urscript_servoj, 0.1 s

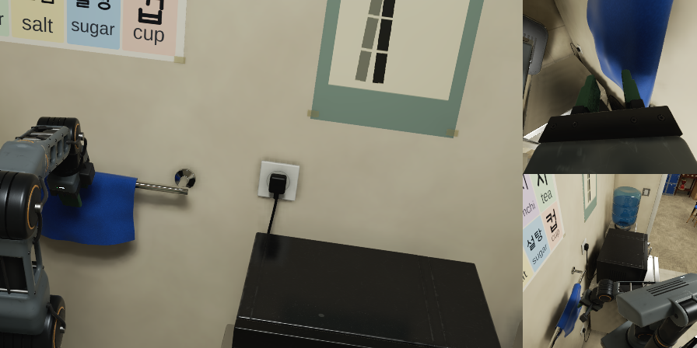R joints -51 -29 128 -4 49 -83, 271 240 1171, 38 37 -85, 60 60 53, 37. Torso joints 495. Camera -411 -1081 1874, 62 68 -39, 77 -63 11
servoj([-0.8826, -0.5002, 2.2385, -0.0737, 0.8501, -1.4400])
rq_move(156)
set_torso([0.495])

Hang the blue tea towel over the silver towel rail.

servoj([-0.8886, -0.5197, 2.1173, -0.0609, 1.0664, -1.4515])
rq_move(80)
